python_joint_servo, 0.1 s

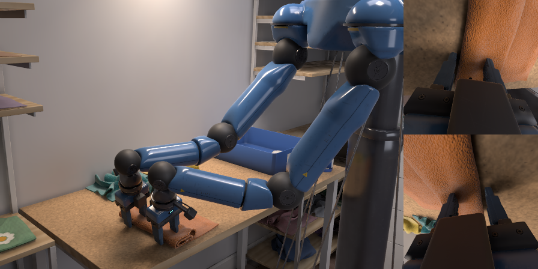R joints -16 40 51 -18 -102 -109, 612 -128 26, -10 -34 -93, 82 50 -27, 51. L joints -17 24 79 21 -101 -35, 533 -5 25, -10 -35 -93, -82 -50 27, 50. Torso joints 617. Base. Camera 702 1081 615, -23 -94 -26, -97 24 1
right.servo_j([-0.287, 0.696, 0.892, -0.311, -1.783, -1.902])
right.gripper.move(0.051)
left.servo_j([-0.293, 0.410, 1.373, 0.375, -1.764, -0.617])
left.gripper.move(0.050)
torso.move(0.617)
base.move(0.000, 0.000, 0.000)

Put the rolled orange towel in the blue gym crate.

right.servo_j([-0.288, 0.694, 0.892, -0.311, -1.781, -1.902])
right.gripper.move(0.048)
left.servo_j([-0.292, 0.410, 1.372, 0.375, -1.763, -0.618])
left.gripper.move(0.047)
